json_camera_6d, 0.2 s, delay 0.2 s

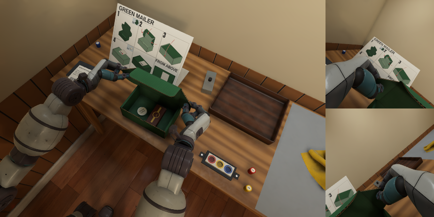R 101 -9 760, -25 -58 78, 97 -21 15, 0, tips 21 54 152, 25 70 155, 9 56 79. L -158 -152 836, 88 9 47, 17 86 -48, 0, tips 21 -50 151, 26 -67 155, 9 -56 78. Camera 832, 3 -49 -87
{"right": {"position": [0.101, -0.009, 0.760], "rotation": [-0.078, -0.790, -0.608, 0.966, -0.211, 0.150], "gripper": 0.000, "thumb": [0.021, 0.054, 0.152], "index": [0.025, 0.070, 0.155], "middle": [0.009, 0.056, 0.079]}, "left": {"position": [-0.158, -0.152, 0.836], "rotation": [0.442, -0.503, -0.743, 0.171, 0.860, -0.480], "gripper": 0.000, "thumb": [0.021, -0.050, 0.151], "index": [0.026, -0.067, 0.155], "middle": [0.009, -0.056, 0.078]}}

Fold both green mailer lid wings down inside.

{"right": {"position": [0.087, -0.010, 0.762], "rotation": [-0.026, -0.802, -0.597, 0.993, -0.091, 0.078], "gripper": 0.000, "thumb": [0.025, 0.073, 0.144], "index": [0.029, 0.048, 0.145], "middle": [0.009, 0.056, 0.079]}, "left": {"position": [-0.151, -0.142, 0.832], "rotation": [0.427, -0.552, -0.716, 0.308, 0.833, -0.459], "gripper": 0.000, "thumb": [0.029, -0.068, 0.145], "index": [0.030, -0.042, 0.144], "middle": [0.009, -0.056, 0.078]}}
